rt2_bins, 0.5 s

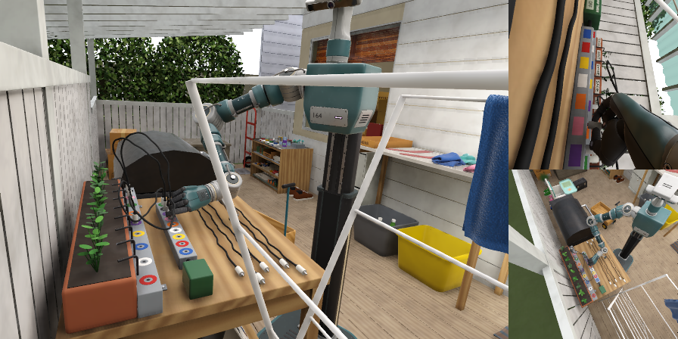R 537 -254 44, 61 -65 -45, 79 53 31, 0, tips 11 37 105, 18 57 109, 7 45 63, -10 43 56, -22 42 51. Base. Camera 1053 485 421, -76 -61 -25, -64 77 6

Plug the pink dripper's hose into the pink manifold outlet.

0 127 126 124 142 114 115 255 128 128 128 128 128 128 128 128 128 128 128 128 128 128 128 128 128 128
